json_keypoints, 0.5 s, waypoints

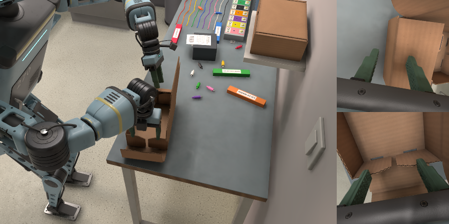R 548 -106 881, 1 0 -100, 100 5 1, 79. L 542 144 899, 27 -35 -90, -7 -94 34, 48. Base. Camera 752 -746 1760, -12 65 -75, 98 19 0
{"right": {"points": [546.8, -105.9, 1000.7, 498.6, -108.1, 880.2, 597.1, -103.6, 881.2]}, "left": {"points": [510.1, 185.2, 1007.1, 540.2, 111.8, 910.8, 544.7, 175.7, 887.6]}, "base": [0.0, 0.0, 0.000]}

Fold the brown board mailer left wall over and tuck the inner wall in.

{"right": {"points": [546.2, -106.8, 987.8, 496.7, -109.2, 867.8, 596.1, -104.2, 867.9]}, "left": {"points": [494.7, 115.5, 965.9, 548.3, 70.4, 862.6, 549.3, 138.4, 856.1]}}
